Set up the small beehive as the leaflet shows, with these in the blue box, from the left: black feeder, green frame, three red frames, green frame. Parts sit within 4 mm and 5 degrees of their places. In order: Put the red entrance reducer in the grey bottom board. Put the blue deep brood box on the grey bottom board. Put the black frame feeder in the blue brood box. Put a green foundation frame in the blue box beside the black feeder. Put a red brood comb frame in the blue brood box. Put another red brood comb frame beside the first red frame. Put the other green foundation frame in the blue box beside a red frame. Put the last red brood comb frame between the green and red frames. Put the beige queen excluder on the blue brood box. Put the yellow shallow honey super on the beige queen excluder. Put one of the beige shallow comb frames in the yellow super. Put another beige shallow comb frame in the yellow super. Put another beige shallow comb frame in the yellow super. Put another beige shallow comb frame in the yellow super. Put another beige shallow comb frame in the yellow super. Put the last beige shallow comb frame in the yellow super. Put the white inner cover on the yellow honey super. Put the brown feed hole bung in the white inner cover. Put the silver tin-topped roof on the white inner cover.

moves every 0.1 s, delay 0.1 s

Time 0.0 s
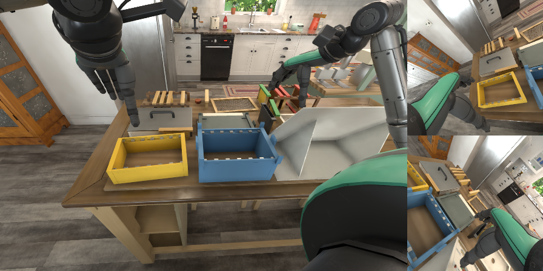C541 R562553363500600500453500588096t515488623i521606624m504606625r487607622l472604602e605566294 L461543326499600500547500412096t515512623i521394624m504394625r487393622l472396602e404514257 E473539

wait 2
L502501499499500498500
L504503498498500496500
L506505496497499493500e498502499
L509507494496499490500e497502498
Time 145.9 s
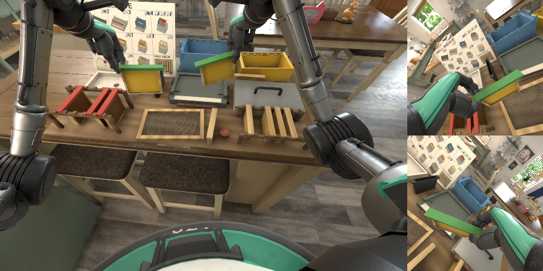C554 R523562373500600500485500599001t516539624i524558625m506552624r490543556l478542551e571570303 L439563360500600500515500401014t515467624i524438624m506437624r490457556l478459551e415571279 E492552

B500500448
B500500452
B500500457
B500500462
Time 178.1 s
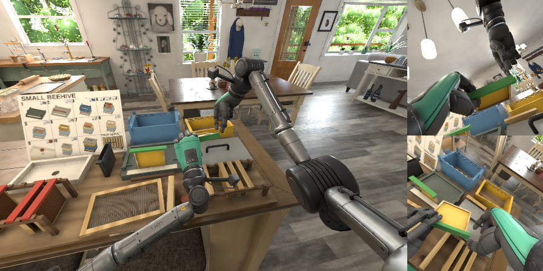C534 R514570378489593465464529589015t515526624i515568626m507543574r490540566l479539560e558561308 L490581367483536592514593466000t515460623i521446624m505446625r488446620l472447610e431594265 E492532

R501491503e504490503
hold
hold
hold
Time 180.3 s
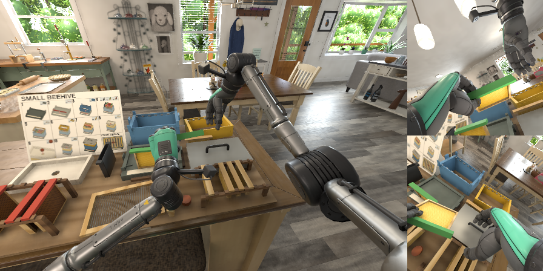C534 R505571379489595471468525591058t515510624i521582626m504585625r488584621l473581610e557560308 L470573360491554583520583448000t516460623i521446625m505446625r488446620l472447610e410590258 E492532

R460513497506503500500t500510500i500495500m500489500r500490500l500497500e492501500 L458482487488503495500e464481485
R460513497506503500500t500502500i500495500m500495500r500495500l500499500e485503499 L458482487488503494500e464478484
R459513498506504499500t500502500m500496500r500497500l500499500 L457483486488503494500e464474483
R459513498506504499500t500502500i500496500m500499500 L456485486487503495500e465471480
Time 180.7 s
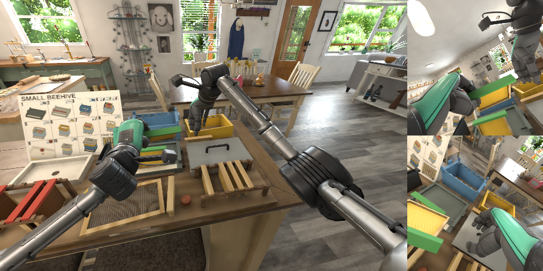C534 R487577378489597479473517595038t515520624i521573626m504573625r488574622l472575609e551560308 L452567354500569572525570433000t516460623i521446625m505446625r488446620l472447610e394581250 E492532

R460513497507503500500t501511498i500493499m500497499 L456488486487503495500e466468476
R461512497507503500500t500502500i500499500m500499500 L457492486487503495500e468464471
R461514497506503499500t500499500i500502500 L457498486487503495500
R461512498506503499500 L456501486487503496500
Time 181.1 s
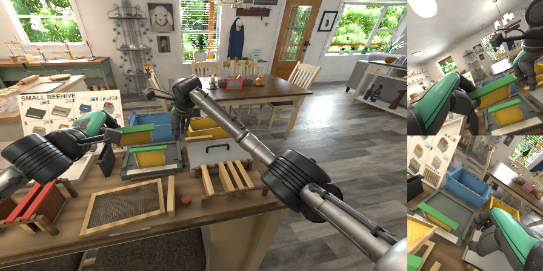C534 R469583378489599489478509597029t515526624i521568625m504571625r488572622l472574609e540561306 L433563347508581558526554420000t516460623i521446625m505446625r488446620l472447610e380566237 E492532

R465511498506503500500e480492498 L455503486486503496500
R474508498505503500500e488490500 L455503486486503496500
R485505499503502500500e492493500 L456504486486503496500
R493502499 L458504486486503496500
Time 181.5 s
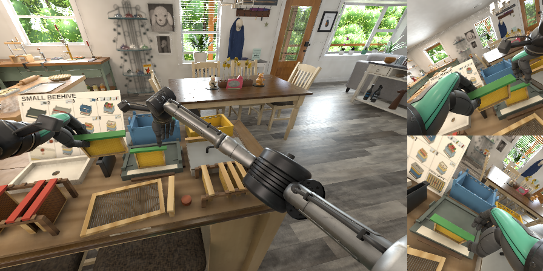C534 R456587377490599497482502598034t515523624i521571625m504571625r488572622l472574609e534558306 L413565340516591540525535410000t516460623i521446625m505446625r488446620l472447610e373545223 E492532

L458503486487502495500
L459503487488502496500e502462486
L462503489489502496500e502483494
L472502492492502497500e501495499
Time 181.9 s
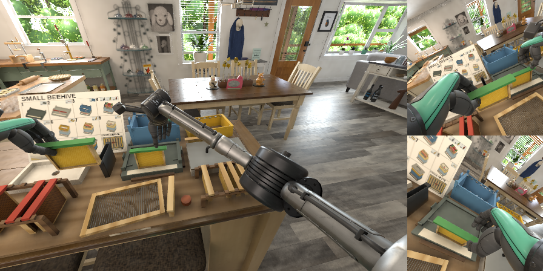C534 R455587377490599497482501598034t515523624i521571625m504571625r488572622l472574609e533557306 L395567334522595522524516404000t516460623i521446625m505446625r488446620l472447610e373528216 E492532

R500500501 L483503494494501498500
L493501497
Lt501481493i499514494m500510495
hold
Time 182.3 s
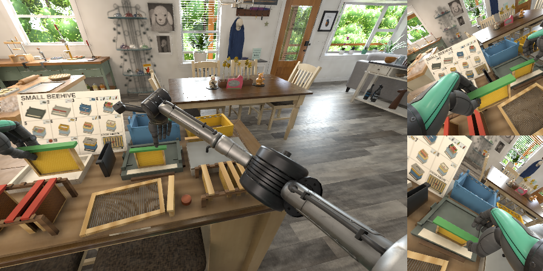C534 R455587377490599497482501598034t515523624i521571625m504571625r488572622l472574609e533557305 L389567331525596515523509403000t516460623i521446625m505446625r488446620l472447610e374528216 E492532

hold
Lt500484494i500512495m500508496
Lt500489496i500510496m500507496r500499500
hold
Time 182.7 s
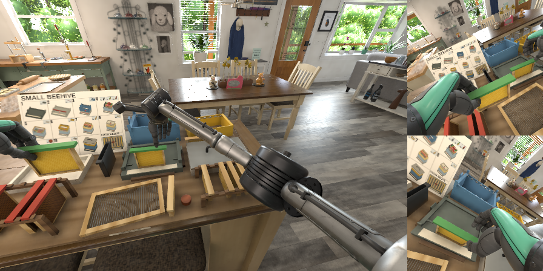C534 R455587377490599497482501598034t515523624i521571625m504571625r488572622l472574609e533557306 L389567331525596515523509403000t516460623i521446625m504446625r488446620l472447610e374528216 E492532

hold
R500509500e502499500
R500518500e504499501
R501519500e505499502 Lt500487495
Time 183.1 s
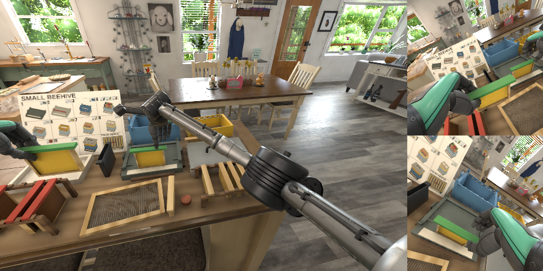C534 R455591377490599497482501598034t515523624i521571625m504571625r488572622l472574609e534558306 L389568331525596515523509403000t515461623i521446624m504446625r488446620l472447610e373528216 E492532

R501515500e504499503 Lt500486495
R500507500501500500500
R500502500 Lt501485494i500511495
Lt501484494i499512495m501508496l501501500
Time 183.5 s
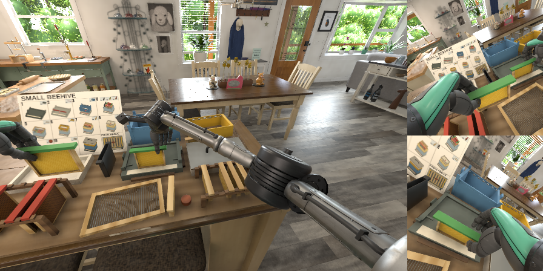C534 R455595377490599498483500598034t515523624i521571625m504571625r488572622l472574609e535557306 L389568331525596515523509403000t515461623i521446624m504446625r487446620l472447610e373528216 E492532

L500499499t501483494m501509496
Lt501483493
Rt500502500i500497500m500497500r500497500l500497500 Lt501482493i500513495m500509495
Rt500508500i500491500m500492500r500492500l500492500
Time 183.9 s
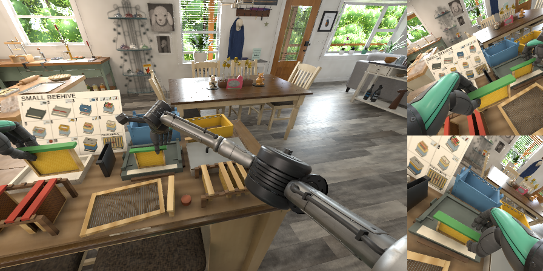C534 R455595377490599498483500598033t515523624i521571625m504571625r488572622l472573609e535557306 L389567331525596515523509403000t515460623i520446624m504446625r488446620l473448610e374528216 E492532

Rt500511500i500488500m500488500r500488500l500488500
Rt500511500i500494500m500490500r500489500l500492500
Rt500503500i500494500m500495500r500495500l500494500
Rt500502499i500498499m500500499r500499500l500495500 Lt501480492
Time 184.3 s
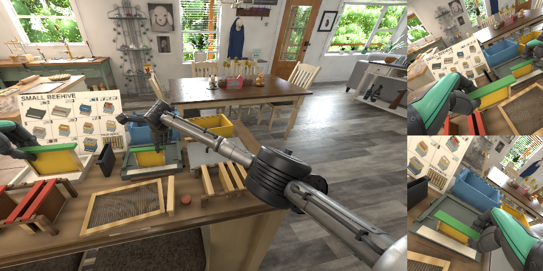C534 R455595377490599498483500598017t515530625i521562626m504561626r488561622l472562609e535557306 L389567331525596515523509403000t515461623i522446625m504447625r488446620l473448610e374528216 E492532

Rt500507497i500495498r500499500
Rt501513496i499494498m500499499r500498499 Lt502479491i498513494m501509495
Rm500498499
Ri499493498m500497499r500497499
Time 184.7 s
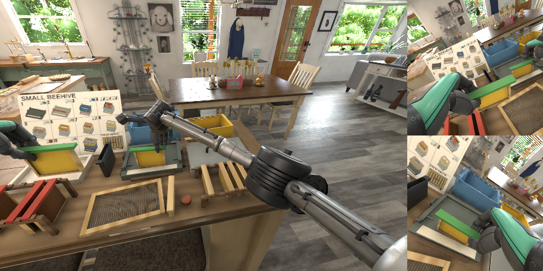C534 R455595377490599498483500598016t516531624i521562626m504562625r488561622l472558609e535557306 L389567331525596515523509403000t515461623i522446624m504447625r488446620l473448610e374528216 E492532

Ri500491498m500496499r500498499l500499500
Rt500511497
Rm500497499
Rt500515496i500491497
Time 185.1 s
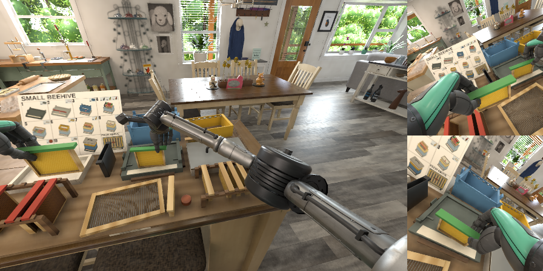C534 R455595377490599498483500598015t516531624i521561626m504561625r488560621l472557609e535557306 L389567331525596515523509403000t515460623i521446624m505446625r488446620l473448610e374528216 E492532

Rt501520493i499489495m500496498r500498499
Ri499488495
Rt501522493i499487496m500494498l500499500
hold
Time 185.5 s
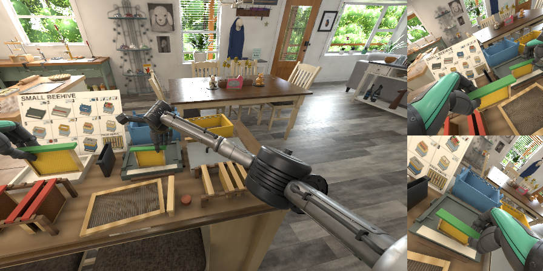C534 R455595377490599498483500598015t516531624i521561625m504561625r487560621l472557609e535557306 L389567331525596515523509403000t515460623i521446624m505446625r488446620l473448610e374528216 E492532

hold
Ri499486495
R500498500
R500491500e501492503
R501482500e503485505
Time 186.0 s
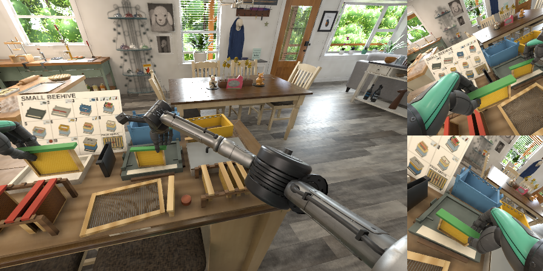C534 R455594377490599498483500598014t516531624i520561626m503561625r487560621l472556609e535556307 L389568331525596515523509403000t515460623i521446624m505446625r488446620l473448610e374528216 E492532

R503476500e504485505
R506474498
R516478496499500499500t500521492i500486495m501494498 Li498514494m500510494r500499501
R527482496500501498500
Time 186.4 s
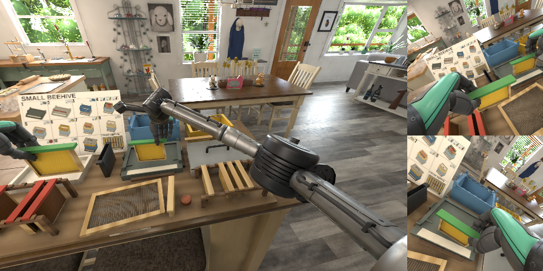C534 R458584377490600498483500598014t515531624i520561626m504561625r487560621l472556609e540552309 L389568331525596515523509403000t515460623i521446624m504446625r488446620l473448610e374528216 E492532

R535486495500501498500
R539488494500500498500
R540488493499500498500 Li501515493m501510495r501499501
R540487493499500497500e535499500 Lt502483493i501514494m501509495
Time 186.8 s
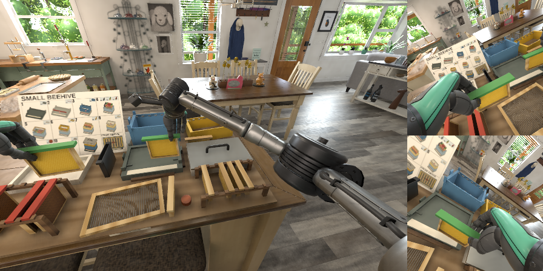C534 R474578375493600499483500599014t515531624i521561626m504561625r487560621l472556609e554553310 L389568331525596515523509403000t515460623i519446624m504447625r487446620l473448610e373528216 E492532

R540487493500501497500e535496499 Lt501488496i501511496m501507496r501498501
R540488493500501497500 Lm500508496r500498501
R540488493
R540488493499500498500 Lt501486495i500510496
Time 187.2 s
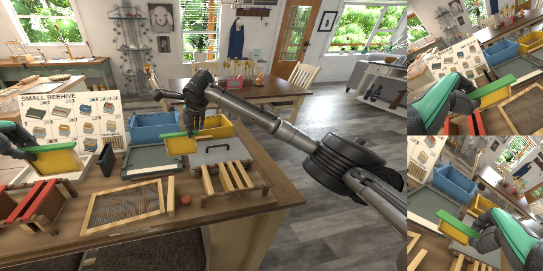C534 R492573372497600500485500599014t515531624i521561626m504561625r487560621l472556609e569552309 L389568331525596515523509403000t515461624i520446625m504447625r488446620l473448610e374528216 E492532

R539488494499500497500
R535489494499500497500
R526492496t499521493r500499500 Lt501485494
R516495497500500499500 Lt501484494i499511496
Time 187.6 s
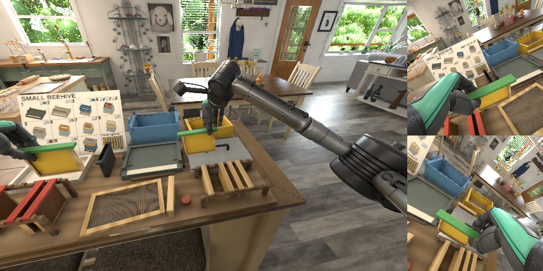C534 R506568370500600500485500599014t515531624i521561626m504561625r487560621l472556609e580551306 L389568331525596515523509403000t515461624i521446625m504447625r488446620l473448610e373528216 E492532

R507497499
Lt501483493i499511495
R500499500
Lt502482493i499512495
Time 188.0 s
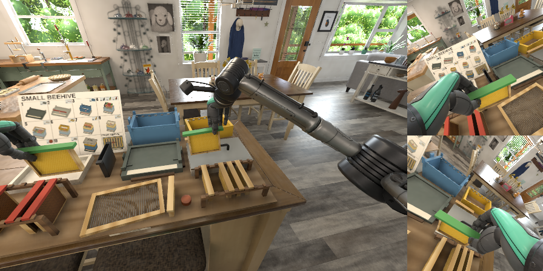C534 R508568369501600500485500599015t514531624i521561626m504561626r487561622l472556609e582551306 L389568331525596515523509403000t515461623i521447624m504447625r488446620l473448610e374528216 E492532

Li499512495m501509495
Lt502481493r500499501
Lt502481492i499513494
hold
Lt502480492i500514494m500510495
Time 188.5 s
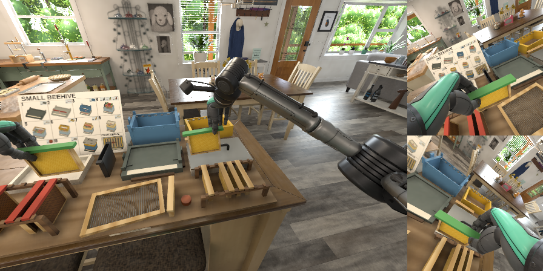C534 R508568369501600500485500599015t514531624i521561626m504561626r487561622l472556609e582551306 L389568331525596515523509403000t515461623i520447624m505447625r488446621l473448610e373528216 E492532

B500500502
Lr501500500 B500500507
B500500513
Lt502479491 B500500518
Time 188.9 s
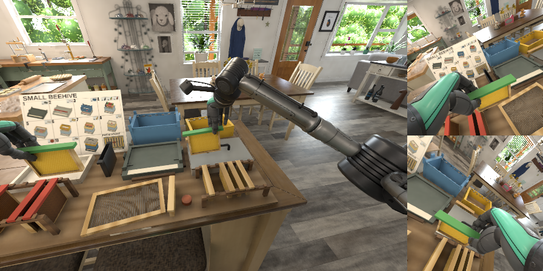C534 R508568369501600500485500599015t514531624i521561626m504561626r487561622l472556609e581551306 L389568331525596515523509403000t515461623i522447624m504447625r488446621l473448610e373528215 E492532

B500500524
B500500529
B500500534
B500500539
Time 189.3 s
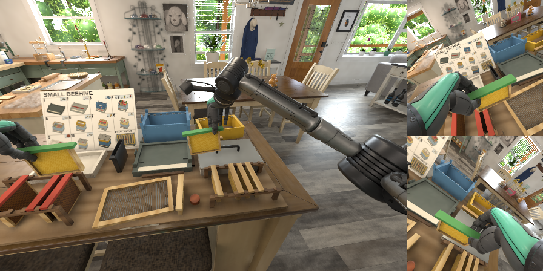C534 R508568369501600500485500599015t514531624i521561626m504561626r487561622l472556609e580551307 L389568331525596515523509403000t515461623i522447624m504447625r488446621l473448610e374528214 E492532

B500500544
B500500548
B500500553
Rt501521492 B500500557
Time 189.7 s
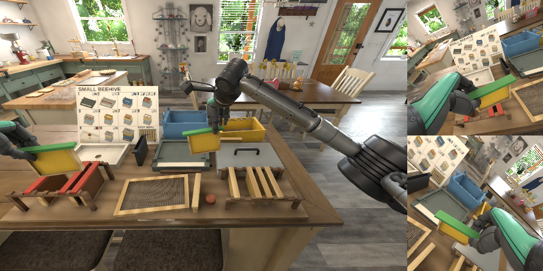C534 R508568369501600500485500599015t514531624i521561626m504561626r487561622l472556609e580551307 L389568331525596515523509403000t515461623i522447624m504447625r488446621l473448610e374528213 E492532

B500500561
B500500565
B500500568
B500500571
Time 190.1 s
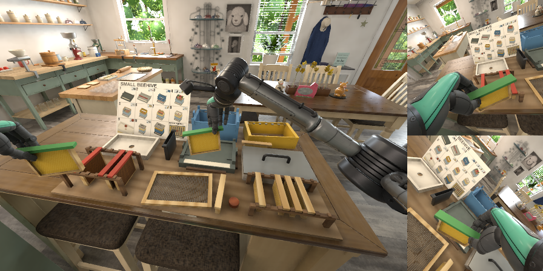C534 R508568369501600500485500599014t514531624i521561626m504561626r487561622l472556609e579551308 L389568331525596515523509403000t515461623i522447624m504447625r488446621l473448610e374528213 E492532

B500500574
B500500577
B500500580
B500500582
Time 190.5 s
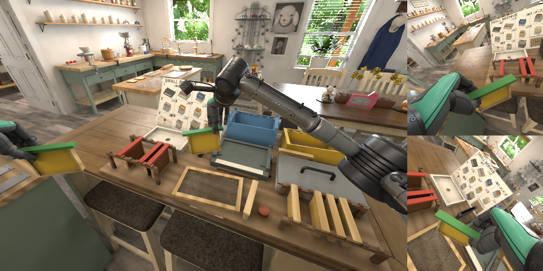C534 R508568369501600500485500599014t514531624i521561626m504561626r487561622l472556609e579551308 L389568331525596515523509403000t515461623i522447624m504447625r488446621l473448610e374528212 E492532

B500500583
B500500584
B500500585
B500500586
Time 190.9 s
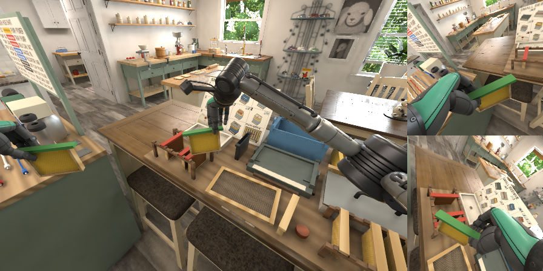C534 R508568369501600500485500599014t514531624i521561626m504561626r487561622l472556609e579551308 L389568331525596515523509403000t515461623i522447624m504447625r488446621l473448610e374528212 E492532

B500500586
B500500586
B500500586
B500500585
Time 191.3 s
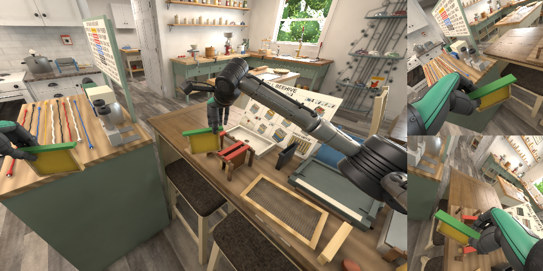C534 R508568369501600500485500599014t514531624i521561626m504561626r487561622l472556609e579551308 L389568331525596515523509403000t515461623i522447624m504447625r488446621l473448610e374528212 E492532

B500500584
Rt502521493m500493497r501498500 B500500583
B500500581
B500500578
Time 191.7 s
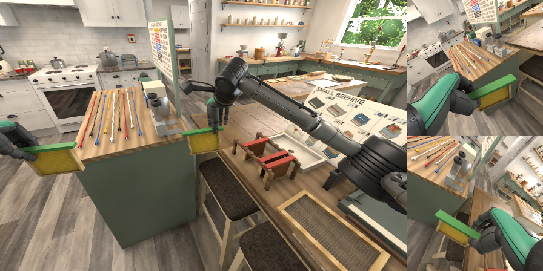C534 R508568369501600500485500599014t515531624i521561626m504561626r488561622l472556609e579551308 L389568331525596515523509403000t515461623i522447624m504447625r488446621l473448610e374528212 E492532

B500500576
B500500574
B500500571
B500500567
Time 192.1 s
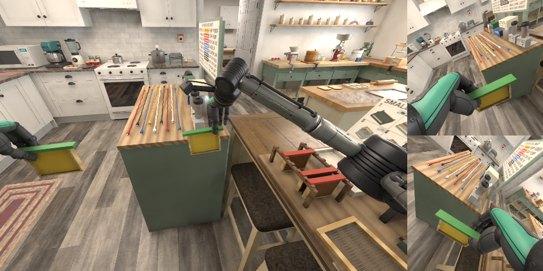C534 R508568369501600500485500599014t515531624i521561626m504561625r488561622l472556609e579551308 L389568331525596515523509403000t515461623i522447624m504447625r488446621l473448610e374528213 E492532

B500500564
B500500560
B500500556
B500500552
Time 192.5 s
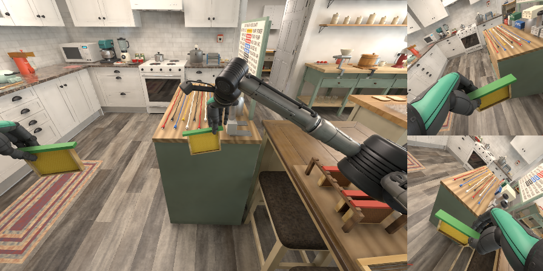C534 R508568369501600500485500599014t515531624i521561626m504561625r488561622l472556609e580551307 L389568331525596515523509403000t515461623i522447624m504447625r488446621l473448610e374528213 E492532

B500500547
B500500542
B500500538
B500500533
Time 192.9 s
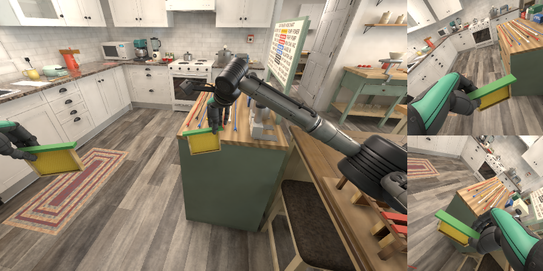C534 R508568369501600500485500599014t515531624i521561626m504561625r488561622l472556609e580551307 L389568331525596515523509403000t515461623i522447624m504447625r488446621l473448610e374528214 E492532

B500500527
Lt503479491i498513494m500510494r500501500 B500500522
B500500517
B500500512
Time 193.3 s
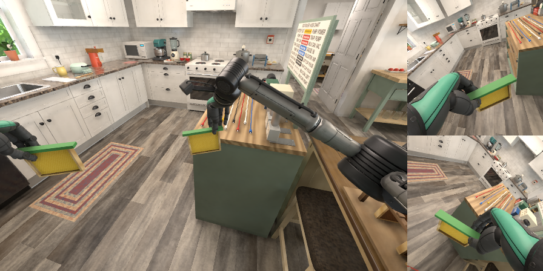C534 R508568369501600500485500599014t515531624i521561626m504561625r488561622l472556609e581551306 L389568331525596515523509403000t516461623i521447624m504447625r488446621l473448610e374528215 E492532

B500500506
Li500514494m501509495r501501500
hold
hold
E500508
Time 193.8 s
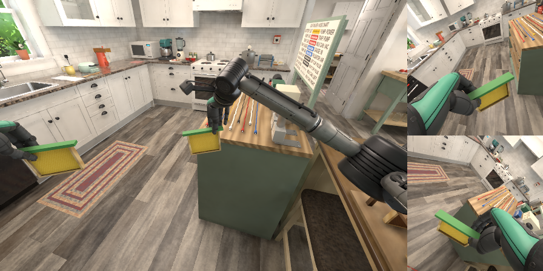C534 R508568369501600500485500599014t515531624i521561626m504561625r488561622l472556609e581551306 L389568331525596515523509403000t516461623i520446624m504447625r488447621l473448610e373528216 E492532

E500531
E500558
E500575
E500569
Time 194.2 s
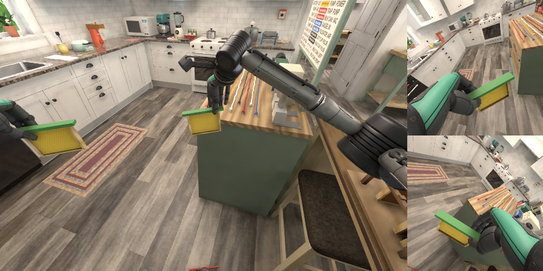C545 R508564372501600500484500599014t515531624i521561626m504561625r488561622l472556609e581547308 L389564333525596515523509403000t516461623i520446624m504447625r488447621l473448610e374524218 E492543

E500545
Lt501479491
hold
hold
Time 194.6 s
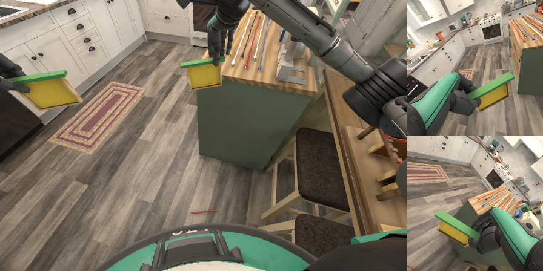C553 R508561374501600500484500599014t515531624i521561626m504561625r488561622l472556609e581545310 L389561335525596515523509403000t516461623i520446624m504447625r488447621l473448610e374521220 E492552

hold
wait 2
R498508496500496500500 L504507500500504501500
R495517491500491499500 L508515500500508503500
R492526487501487499500 L511523500501512505500
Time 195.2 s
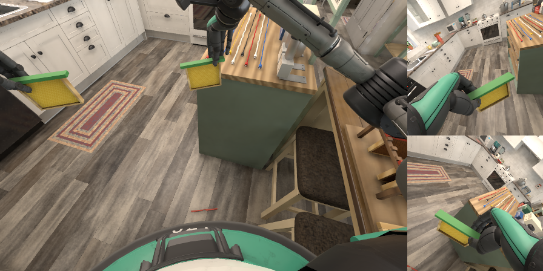C554 R507565372501600500478500598014t515531624i521561626m504561625r488561622l472556609e583547309 L390564335524596513517509402000t516461623i520446624m504447625r488447621l473448610e373523221 E492552

R491531485501484499500 L514528501501515506500
R490534483501482499500 L516530501500516506500
R490535483501482499500 L516531501500516506500
R490535483501483499500 L515531500501516506500
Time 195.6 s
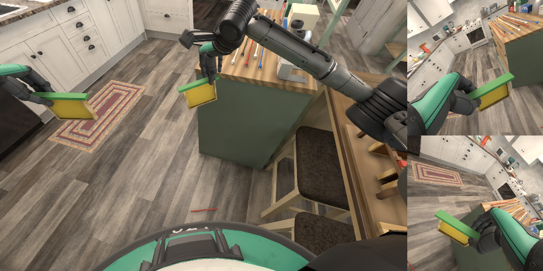C554 R503579365503600503454499589014t515531624i521561626m504561625r488561622l472556609e587553305 L396577336518598509493510401000t516461623i520446624m504447625r488447621l473448610e373534224 E492552

R490534483501483499500 L515531500501516507500
R490534482501482499500 L516530500501516507500
R490535483500482499500 L516530500501516506500t500480491r500502499
R491535483500483499500e504508494 L516531500500516506500
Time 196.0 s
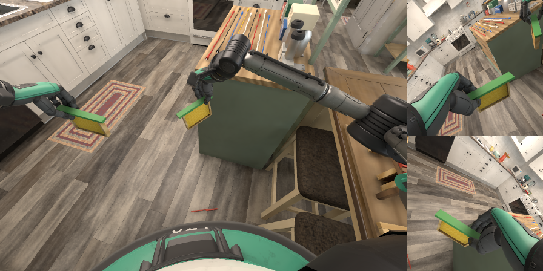C554 R498594358504600505432499574014t515531624i521561626m504561625r488561622l472556609e589559302 L403591336510599506468509406000t516461623i520446624m504447625r488447621l473448610e374545228 E492552

R491535484501483499500r500497499 L515531501500516506500
R491535485501482499500 L515531501501516506500
R490535486501482499500 L515530500501516507500
R490537487501483499500 L513530499501516507500
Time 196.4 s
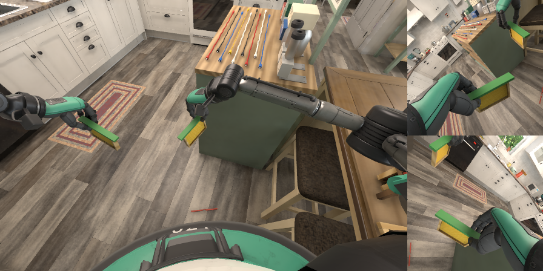C554 R494610352505600508415500553014t515531624i521561626m504561625r488560622l472556609e589563299 L409605336501600505445505417000t515461623i520446624m503447624r487448620l473448610e377555232 E492552

R490539488501484500500 L512531499501516506500
R490543489502485500500 L511534499500516505500
R490545491502486500500 L510537499501515505500
R490547492502486500500 L509541498502515503500
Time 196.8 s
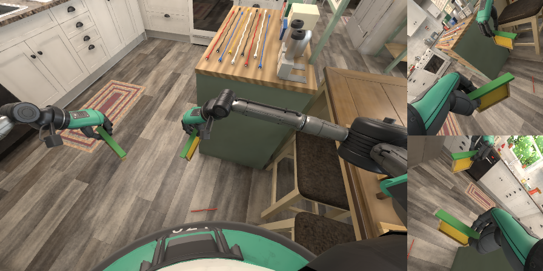C554 R489629348504599511405500532014t515531624i521561626m504560625r488560622l472556609e585569298 L414620336494600507426500432000t515461623i520446624m503447624r487448620l473448610e381563237 E492552

R490547493502486500500 L507545497502515501500
R490547495503485500500 L505548497502514501500
R490548495503485500500 L503549497502514501500
R490548495502486500500 L502548496502514501500
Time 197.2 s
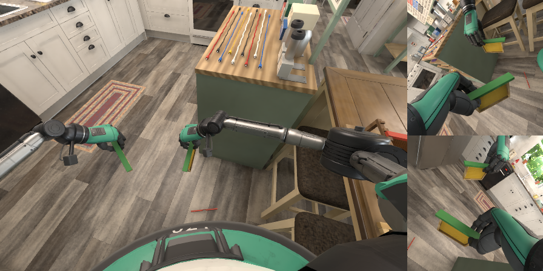C554 R484650345501599515401499510014t515531624i521561626m504560625r488560622l472556609e577575297 L416641335495599511413501450000t515461623i520446624m503447624r487448620l473448610e388573240 E492552

R490547495502486500500 L502547496502515501500
R491544495503487500500 L502548496502515501500
R492540495503488500500 L502548497503514501500
R494529497502491500500 L501545497503513502500
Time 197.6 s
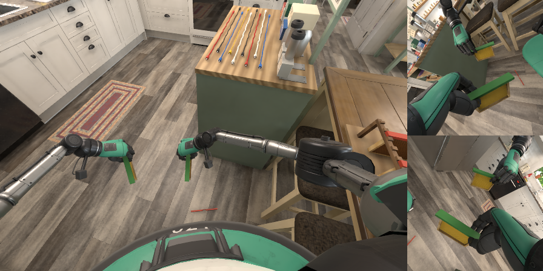C554 R480669343497599517400499490014t515531624i521561626m504560625r488560622l472556609e563582294 L417662334497599515405501470000t515461623i520446624m503447624r487448620l473448610e397581246 E492552

R496518498501494500500 L501540497502512502500
R499508499501497500500 L501529497501510501500
Rt500521493 L501517499501506501500
L501507500
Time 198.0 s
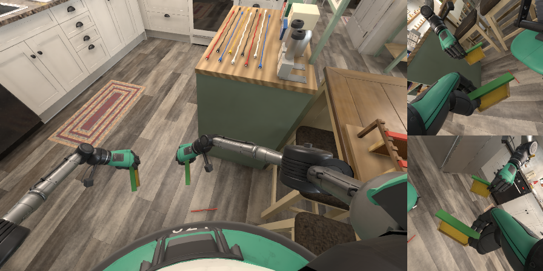C554 R479674342496598518401499485014t515531624i521561626m504560625r488560622l472556609e558584293 L417675333498598518401500485000t515461623i520446624m503447624r487448620l473448610e405585254 E492552

R500499500 L500502499
hold
hold
Lt499480492m501508496
